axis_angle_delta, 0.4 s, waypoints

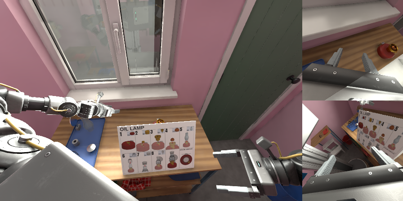R 348 -90 1136, -26 81 -53, 96 15 -24, 110. L 481 515 988, 74 -3 -67, -4 -100 0, 60. Base. Camera 122 40 1575, 64 35 -68, 48 -88 0

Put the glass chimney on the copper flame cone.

right position: 0.0 0.0 0.0; rotation: -0.61 0.10 -0.78 0.1
left position: -10.1 11.8 -2.2; rotation: 0.04 -0.13 0.99 26.1
base: 0.0 0.0 0.0
